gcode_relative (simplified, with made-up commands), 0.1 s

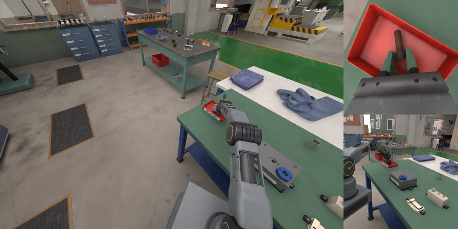R 765 187 25, 58 16 -80, 26 -97 0, 25. Base. Camera 10 204 684, 60 32 -73, 47 -88 0

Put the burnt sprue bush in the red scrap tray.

G91 G1 X0.0 Y0.0 Z0.0 A0.0 B0.0 C0.0 S37.5
